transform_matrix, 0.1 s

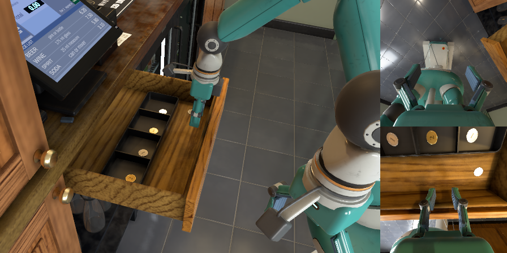R 293 -526 74, 4 -4 -100, -70 -71 0, 37. L 433 -73 244, 0 0 -100, 0 -100 0, 96. Camera 715 33 650, -44 -61 -66, -85 52 9
right matrix: 0.714 -0.700 0.036 0.293 -0.699 -0.714 -0.040 -0.526 0.053 0.004 -0.999 0.074; gripper: 0.037
left matrix: 1.000 -0.001 -0.001 0.433 -0.001 -1.000 -0.001 -0.073 -0.001 0.001 -1.000 0.244; gripper: 0.096

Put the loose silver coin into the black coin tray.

right matrix: 0.714 -0.700 0.035 0.288 -0.698 -0.715 -0.040 -0.521 0.053 0.004 -0.999 0.075
